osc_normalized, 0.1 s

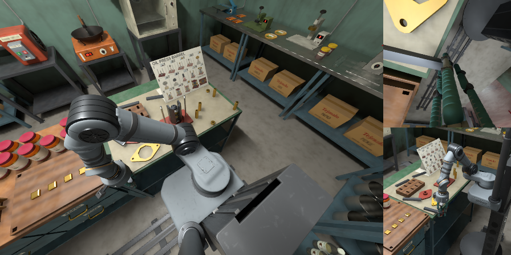R 293 323 10, 0 1 -100, -36 -93 -1, 38. Base. Camera -1 129 746, 46 -31 -83, -56 -83 0

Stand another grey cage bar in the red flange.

[0.001, 0.000, 0.022, -0.004, -0.006, 0.001, 0.54, 0.000, 0.000, 0.000]
